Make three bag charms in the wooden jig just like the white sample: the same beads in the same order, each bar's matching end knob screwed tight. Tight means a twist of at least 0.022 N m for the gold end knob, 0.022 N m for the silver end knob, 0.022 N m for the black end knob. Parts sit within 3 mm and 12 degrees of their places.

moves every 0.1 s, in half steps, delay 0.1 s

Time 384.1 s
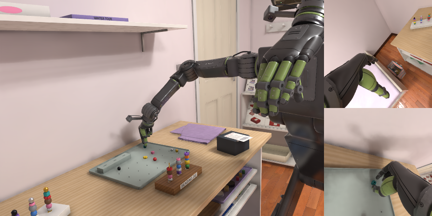C513 R468621571501600501468499595011t515528625i515565626m506544574r490540566l479539560e532529573 L549527365500600500586500552096t515512623i521394624m504394625r487393622l472396602e622529352

hold
R502498499
hold
hold
Rt499506500i500494500
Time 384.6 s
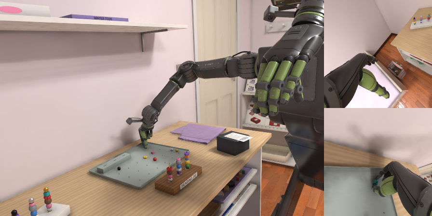C513 R468623571501600501468499595011t515528625i515565626m506544574r490540566l479539560e532529573 L549527365500600500586500552096t515512623i521394624m504394625r487393622l472396602e622529352

hold
Rt500506500i501493500
Rt500506500i501493500
Rt501504499i501495499
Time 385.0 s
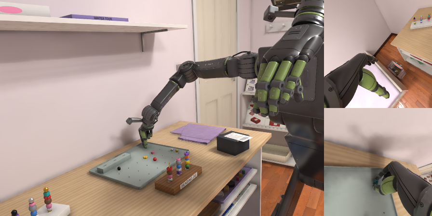C513 R468623571501600501468499595003t515533625i516559627m506544574r490540566l479539560e532529573 L549527365500600500586500552096t515512623i521394624m504394625r487393622l472396602e622529352

Rt501508497i501492497m500500497r500500498l500500498
Rr500500497l501500497
Rt501512497i502490497m500500497
Rt501511497m500500497r500500497l501501497
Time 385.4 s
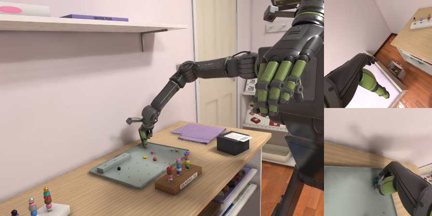C513 R468623571501600501468499595002t515534625i516559626m507544571r490540563l479539557e532529573 L549527365500600500586500552096t515512623i521394624m504394625r487393622l472396602e622529352

hold
Ri501489497m500500497r500500497l500500498
Rm500500497r500500497l500500498
R503490501
